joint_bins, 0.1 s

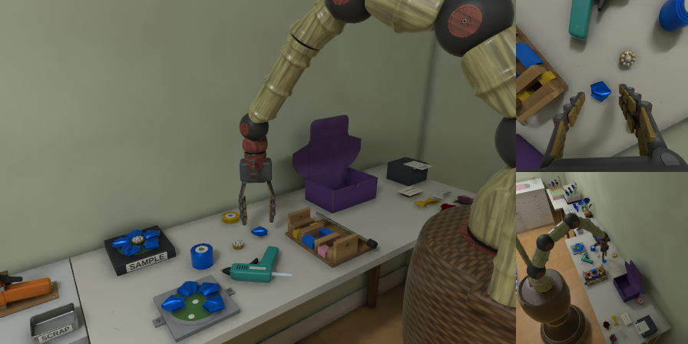R joints -15 35 28 80 1 38 50, 639 166 63, -2 0 -100, 58 82 -1, 68. Torso joints 251. Base. Camera -166 703 564, 78 -52 -35, -57 -82 -3

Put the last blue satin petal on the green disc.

128 128 128 128 128 128 130 131 128 128 128 128
